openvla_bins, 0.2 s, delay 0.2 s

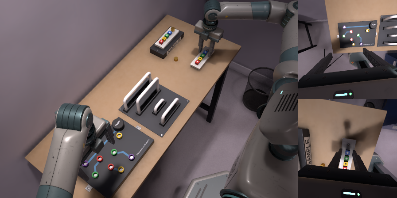R 289 -243 1362, 6 54 84, 81 47 -36, 43. L -161 188 843, 6 54 84, 52 -73 44, 128. Base. Camera 1065, -6 -54 -84

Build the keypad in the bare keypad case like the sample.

126 124 121 128 128 128 85 128 128 128 128 128 128 255 128 128 128
